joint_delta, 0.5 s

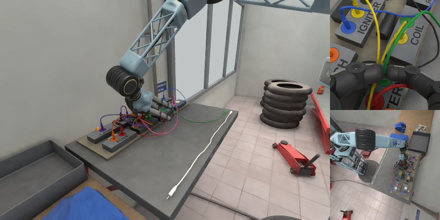R joints 21 69 43 93 -94 82 -122, 791 -86 73, 11 -70 -71, -99 -15 0, 0, tips 0 -13 157, 30 108 170, 0 9 160, -30 111 168. Torso joints 633. Base. Camera 416 526 378, 39 -84 -39, -91 -40 -5

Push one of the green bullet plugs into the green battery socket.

R497508494494498496500501t500521486i500501500m500469475r500487507 B500500500
